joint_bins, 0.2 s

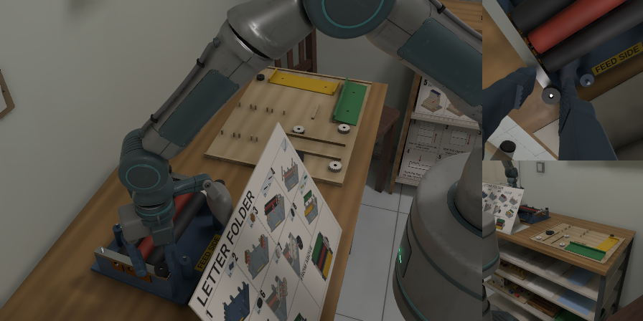R joints -25 47 92 -1 41 -104, 579 252 93, 1 -1 -100, -76 -65 0, 37. Torso joints 245. Base. Camera 228 718 816, 29 -70 -65, -93 -36 -3

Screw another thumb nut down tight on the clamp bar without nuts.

122 126 133 128 126 134 104 128 128 128 128
